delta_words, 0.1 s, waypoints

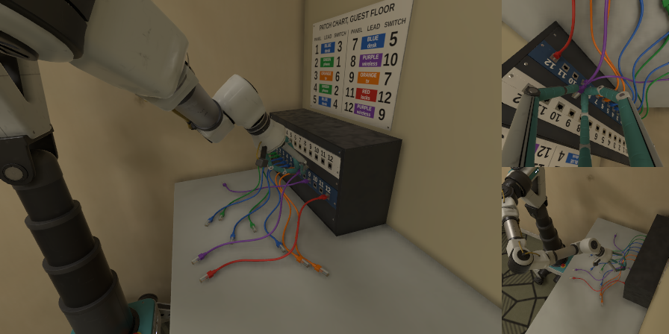R 113 285 625, 50 76 42, -62 -3 78, 7, tips 0 -21 198, 4 2 200, -4 1 199. Base. Camera 1262, -3 40 92, 100 6 0

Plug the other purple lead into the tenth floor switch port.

R right 11 down 43 ccw 2 open 5t500508498i486493494m514494494 B500501500
